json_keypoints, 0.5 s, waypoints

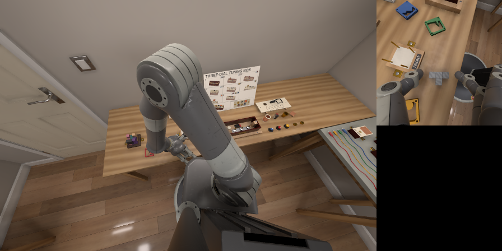R 281 203 56, 27 -46 -85, -84 -54 2, 76, tips 0 -51 176, 30 123 159, 0 48 178, -30 122 159. Base. Camera 5 163 841, 48 4 -87, 9 -100 0
{"arm": {"points": [248.9, 258.1, 157.4, 321.7, 229.4, 54.6, 241.2, 177.5, 56.7], "thumb": [0.0, -50.6, 176.0], "index": [30.3, 122.6, 158.9], "middle": [0.0, 48.5, 178.0], "ring": [-30.3, 122.2, 159.2]}, "base": [0.0, 0.0, 0.000]}

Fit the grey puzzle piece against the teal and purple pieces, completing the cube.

{"arm": {"points": [247.2, 259.7, 126.2, 320.3, 230.6, 23.6, 239.4, 178.3, 26.1], "thumb": [0.0, -51.0, 176.1], "index": [30.3, 125.2, 156.4], "middle": [0.0, 47.9, 177.9], "ring": [-30.3, 125.4, 156.2]}, "base": [0.2, 0.0, 0.000]}
